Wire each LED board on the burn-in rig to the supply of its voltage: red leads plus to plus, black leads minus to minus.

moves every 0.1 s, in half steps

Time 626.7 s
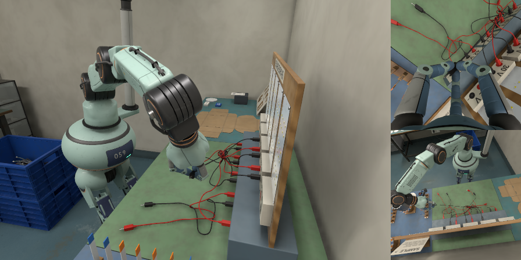C523 R496583369512587547598482509007t500488645i508505645m488507646e441522411

R495498492t497521487
R495498492t497521487i478483479m529478474
R496496492t497522487
R497496490t497522487
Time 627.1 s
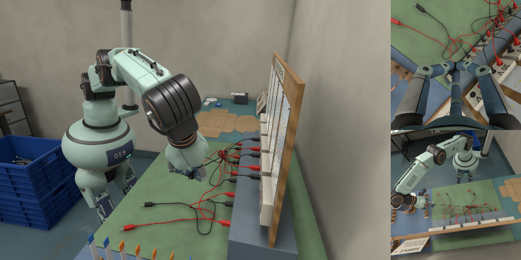C523 R495583367512587547598482510007t500488645i508505645m488506645e440524410

R495496490t497522487
R496496492t497522486
R496498492t497522486
R496498492t497522487m528478475
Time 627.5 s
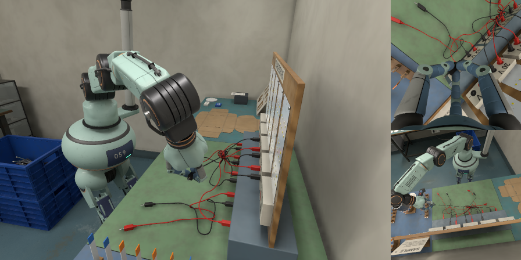C523 R495583366512587547598482509007t500488645i508505645m488506645e440527409

R496496492t497522486m529478474
R497496490t497522487
R495498490t497522486
R495498492t497522486i479484480
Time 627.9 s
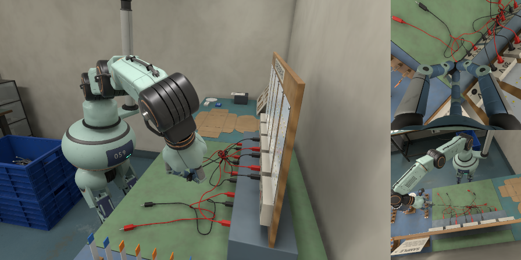C523 R494582364512587547598482509007t500488645i508505645m488506645e440531408

R496496492t497522486m528478474
R496496492t497522486
R494498493t497522486m529477473e499536491
R493498495t497523486e498526493
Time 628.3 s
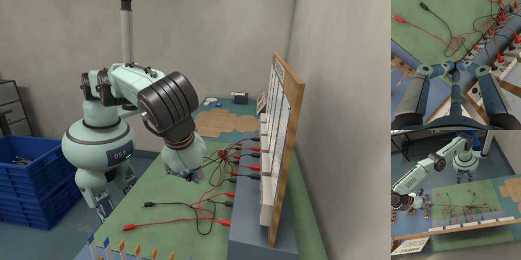C523 R494582363512587547598482510007t500488645i508505645m488506645e440537406

Rt497523486
Rt497523486
Rt497523486m528478474
Rt497523486
Rt497523485
Rt497523486i479484481m528477474
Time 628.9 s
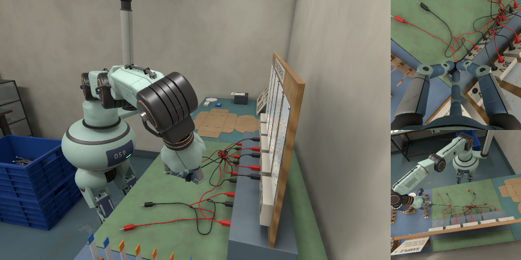C523 R493582363512587547598482510007t500488645i508505645m488506645e440539406

R495500496t497523486e497486501
R491502495500502500500t497523486e494462504
R489500494t497523486
R488502493498502499500t497523486m528477475
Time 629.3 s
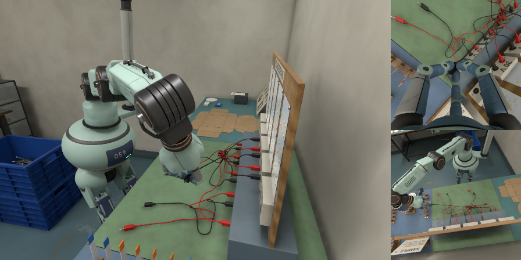C523 R492582363512587548598482509007t500488645i508505645m488506645e439534407

R488504493t497523486i480484481
R487502495498502499500t497523485
R489504496t497523486
R489502494498502499500t497523485m528477474
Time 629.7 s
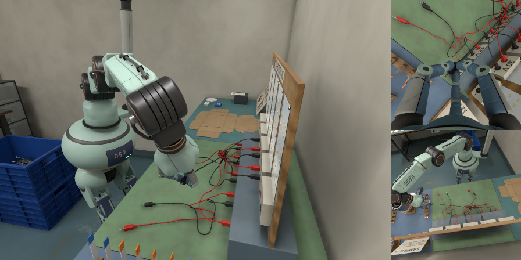C523 R490584362513587547598481507007t500488645i508505645m488506645e438527407

R489502494t497523486
R488502493498502499500t497523486i480484482
R488504493t497523486
R488504493500502500500t497523485
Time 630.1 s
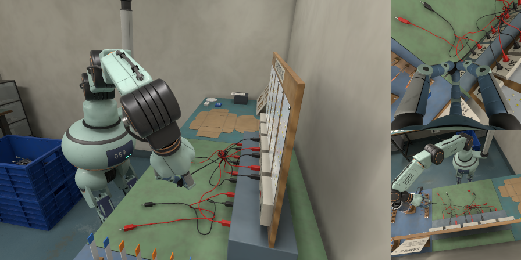C523 R488585361514588546598481506007t500488645i508505645m488506645e436524408

R488502491500502500500t497523485
R488502491498502499500t497523485
R489504494498502499500t497523485m528476474
R489502496t497523485m528476473
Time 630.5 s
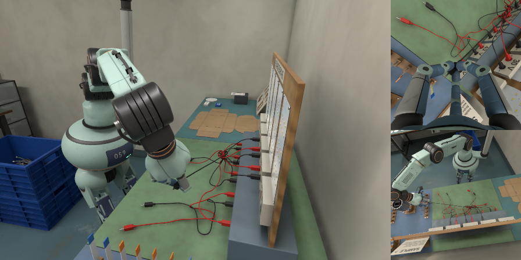C523 R486585360515588546598481505007t500488645i508505645m488506645e435523408

R489502494498502499500t497523485
R489504494t497524485
R488504493500502500500t497524485
R488504493500502500500t497524485
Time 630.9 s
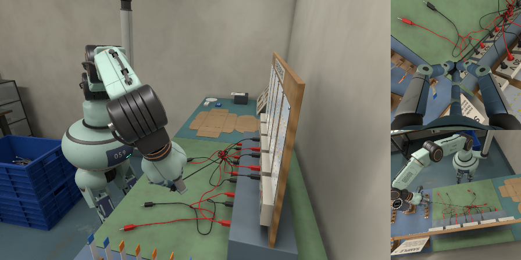C523 R485586360516588545598480504007t500488645i508505645m488506645e434521408

R488504493498502499500t497524485
R489502494498502499500t497524484
R489502496t497524484
R489504494498502499500t497524484i481484482
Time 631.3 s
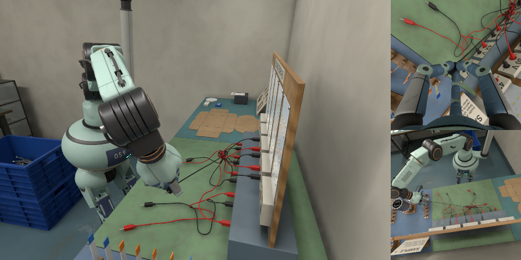C523 R482587359517588545598480502007t500488645i508505645m488506645e432519408

R489504494t497524484
R489504494500502500500t497524485
R489504494t497524485
R489504494498502499500t497524485
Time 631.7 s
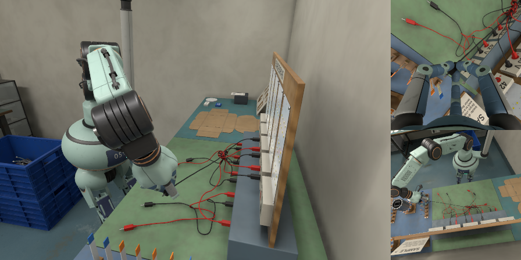C523 R480588358518588544598479501007t500488645i508505645m488506645e431519407

R491502496t497522486i483486485m525476476
R494500498t497524484i480484482m528475473
Rt497524484m528475472
Rt497524484
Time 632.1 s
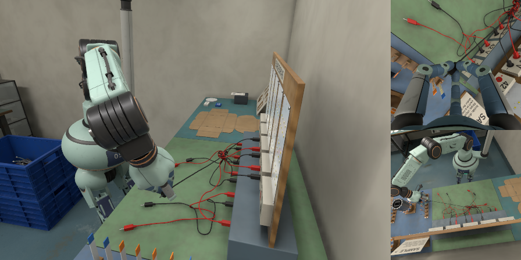C523 R479589357519588543598479501007t500487645i508504645m488506645e430517407

Rt497524484m527476473
R500504513503498499500t497522487i484487486m523477479
R498516533506492496500t498519489i486488488m520479482
R499528559508488495500t498518490i488488489m519481484
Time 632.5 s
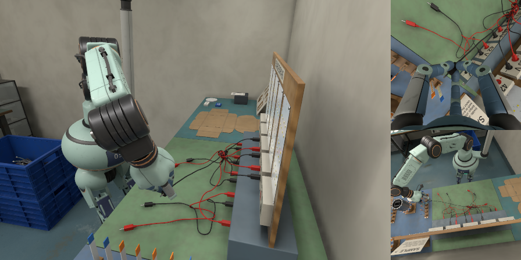C523 R479590359519587545598478502008t500487645i508504645m488506645e431515409

R499540581508486495500t498515492i490490491m516483487
R500548590508486495500t498516492
R502554591508488495500t498516491
R501558588508488496500t498516492i490491492m516484488
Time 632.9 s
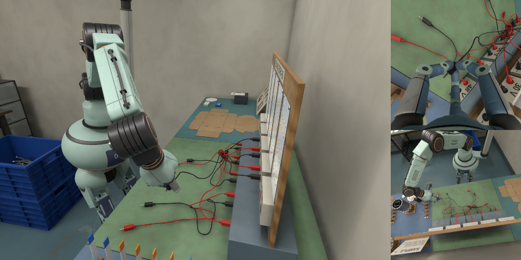C523 R479599377518584552596474510008t500486646i509503645m488505645e432507414

R502562586510486497500t498516491i490492492m515484488
R501566582510486497500t498515492
R503570578510488497500t498515492i491492493
R502576574510488497500t498515492i491493493
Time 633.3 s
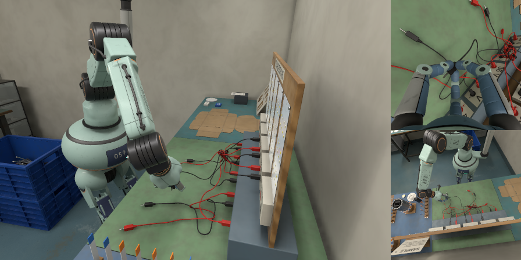C523 R479615398514579560594470518009t500486646i509503645m488505646e437508417

R504578563508488496500t498515492
R503572548508488496500t498515492
R501558530508490496500t498515492
R501542513505494498500t498513494i493494495m513487491
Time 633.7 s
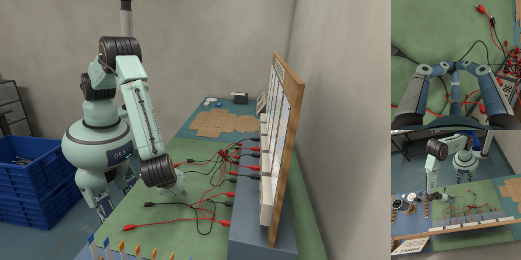C523 R479631410510574566591466524009t500486646i509503645m488505646e442517415

R500526504t499510495i495496496m510490493
R499516502t499511495m511489493
R500512500t499513493m511489492
R500508500t499507497i498498498m506494496
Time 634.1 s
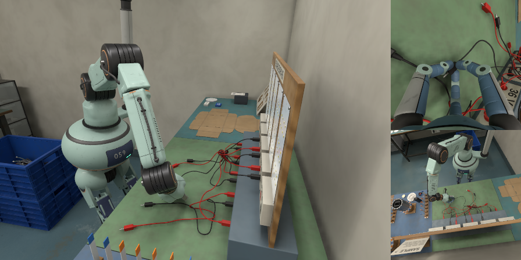C523 R479635410510574567591466525009t500486646i509503645m487506646e443521414

Rt500499500i500499500m500499500
Rt500497500i502501500m498501500
Rt500496500i503502500m497501500
hold
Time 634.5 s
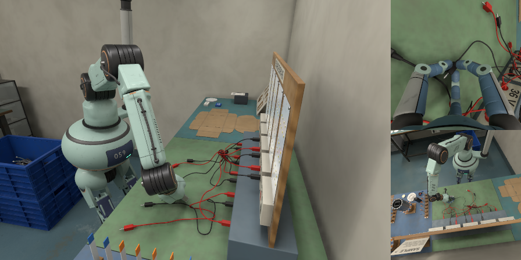C523 R479636410510574567591466525014t500483646i511504645m485507646e443521414

hold
Ri504503501
Ri504504501m500501500
hold
